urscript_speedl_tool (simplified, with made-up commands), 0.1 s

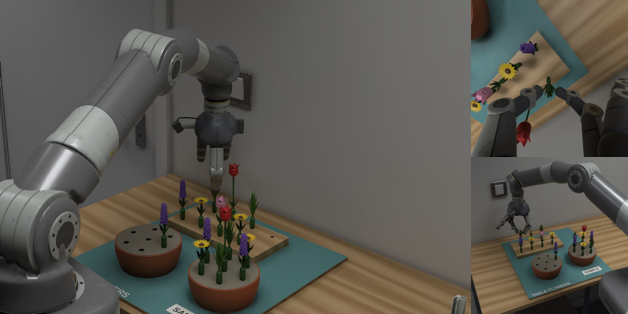R -29 720 1639, 0 100 0, -7 0 100, 23, tips 0 -25 176, 30 121 161, 0 21 178, -30 124 157. Base. Camera 1724, 1 37 93, 100 -3 0

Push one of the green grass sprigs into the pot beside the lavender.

speedl(in_tool([0.000, 0.000, -0.090, 0.00, 0.00, 0.00]), a=5)
rq_move(248)
set_thumb([0.000, 0.092, -0.049])
set_index([0.000, -0.040, 0.030])
set_middle([0.000, -0.134, -0.080])
set_ring([0.000, -0.020, 0.010])
set_base([0.000, 0.000, 0.00])
